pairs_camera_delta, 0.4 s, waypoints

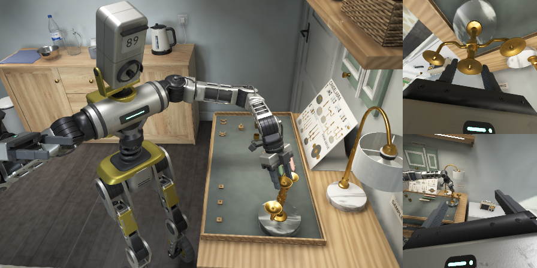R -374 35 785, 100 5 -5, -6 26 -97, 110. L 284 164 1050, 31 91 26, 77 -40 49, 55. Base. Camera 983, -6 -81 -58

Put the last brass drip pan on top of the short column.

R: position x=+0 y=+0 z=+0 | L: position x=+0 y=+1 z=+1 rotation rx=+0.1 ry=+0.0 rz=+0.1 grip=+13
